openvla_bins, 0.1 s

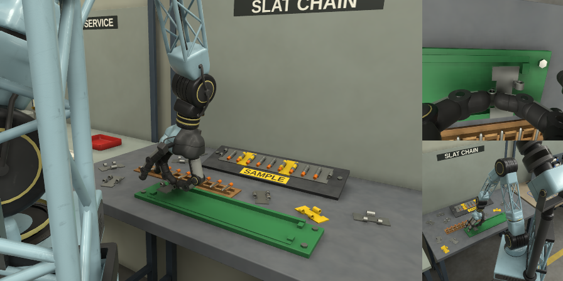R -95 121 876, -19 91 37, -82 -36 45, 4, tips 0 -15 159, 30 95 176, 0 12 161, -30 95 176. Camera 394, 2 -96 -26

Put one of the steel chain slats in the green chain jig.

128 131 129 127 128 128 0 128 128 128 128 128 128 128 128 128 128 128 128
